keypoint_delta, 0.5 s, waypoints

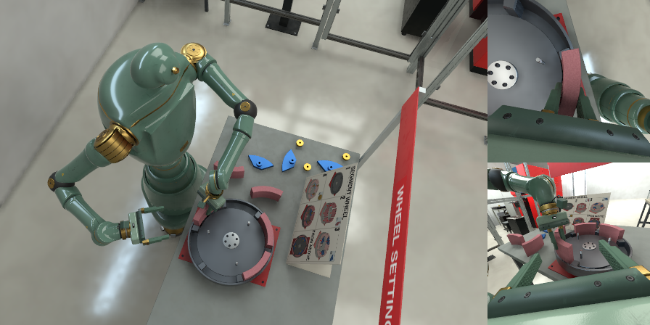R -225 1261 357, 96 14 26, 28 -13 -95, 110. L -72 1345 441, -26 93 -25, -69 0 73, 27. Base. Camera 2307, 6 90 44, 100 -6 0

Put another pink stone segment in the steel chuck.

R500500501 L500520500518501480482501519 B500500500
